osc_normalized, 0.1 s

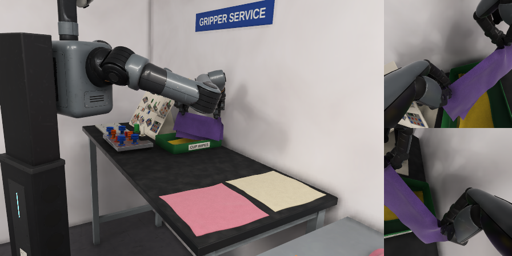R 672 -253 177, 8 -6 -100, 90 43 5, 0, tips 16 33 122, 23 44 123, 6 42 122, -14 43 56. L 607 -90 174, 6 -8 -100, -99 -11 -5, 0, tips 18 -52 118, 25 -64 125, 6 -61 122, -14 -42 56. Base. Camera -572 -945 452, 81 54 -24, 56 -82 4

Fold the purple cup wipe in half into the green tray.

[0.000, 0.000, 0.000, 0.000, 0.000, 0.000, 1.00, 0.000, 0.000, 0.000, 0.000, 0.000, 0.000, 0.000, 0.000, 0.000, 0.000, 0.000, 0.000, 0.000, 0.000, 0.000, 0.000, 0.000, 0.000, 1.00, 0.000, 0.000, 0.000, 0.000, 0.000, 0.000, 0.000, 0.000, 0.000, 0.000, 0.000, 0.000, 0.000, 0.000, 0.025]
